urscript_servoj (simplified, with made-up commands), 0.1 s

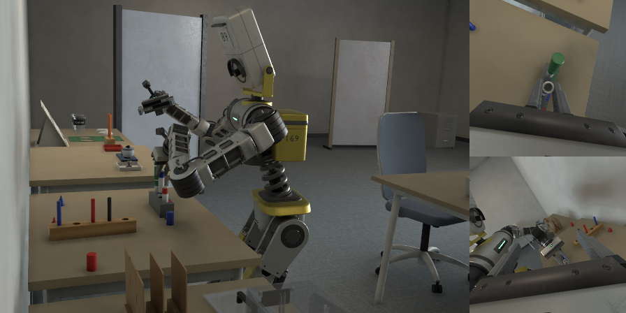R joints 18 62 9 105 -34 80 -37, 373 -251 363, 8 99 -7, 94 -9 -32, 110. L joints 58 15 -71 118 -130 74 22, 354 -115 142, 23 -60 -77, -94 -35 0, 20. Torso joints 401. Base. Camera 447 1745 547, -19 -97 -18, -98 18 4
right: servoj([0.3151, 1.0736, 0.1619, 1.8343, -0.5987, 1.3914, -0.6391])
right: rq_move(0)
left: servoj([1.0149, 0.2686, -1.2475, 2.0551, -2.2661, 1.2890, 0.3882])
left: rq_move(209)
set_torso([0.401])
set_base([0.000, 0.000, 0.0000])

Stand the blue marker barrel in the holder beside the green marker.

left: servoj([0.9942, 0.2774, -1.2613, 2.0494, -2.2859, 1.2675, 0.3780])
left: rq_move(254)
set_base([0.000, 0.000, 0.0002])
